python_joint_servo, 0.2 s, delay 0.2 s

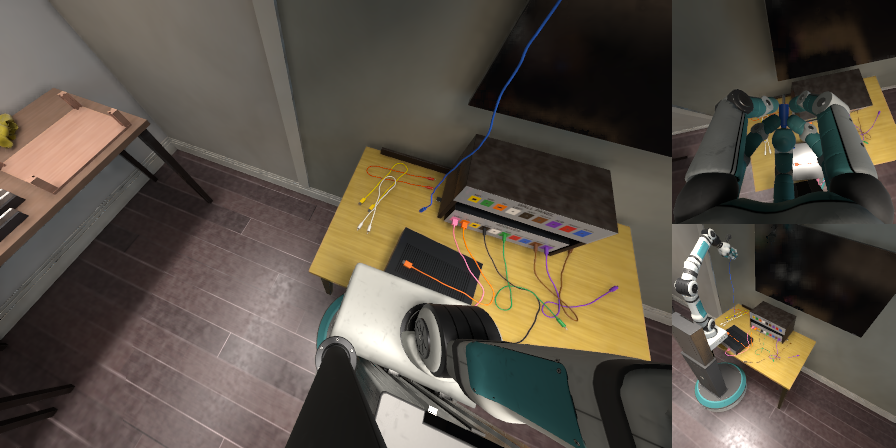R joints -19 -14 80 158 -74 -5, 524 68 1553, 69 -14 -71, -68 -44 -58, 21, tips 0 -24 146, 23 -8 147, 8 8 143, 12 -17 93, -10 -6 143. Torso joints 714. Base. Camera -3 210 1637, 39 16 -91, 37 -93 0
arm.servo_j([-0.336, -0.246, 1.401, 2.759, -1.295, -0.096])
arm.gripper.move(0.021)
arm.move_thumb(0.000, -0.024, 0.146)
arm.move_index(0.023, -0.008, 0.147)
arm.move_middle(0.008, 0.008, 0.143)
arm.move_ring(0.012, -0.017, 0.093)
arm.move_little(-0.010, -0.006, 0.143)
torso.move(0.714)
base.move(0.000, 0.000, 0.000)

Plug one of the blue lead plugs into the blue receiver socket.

arm.servo_j([-0.332, -0.248, 1.398, 2.759, -1.301, -0.099])
arm.gripper.move(0.007)
arm.move_middle(-0.003, -0.001, 0.135)
arm.move_ring(0.012, -0.017, 0.094)
arm.move_little(0.002, 0.002, 0.134)
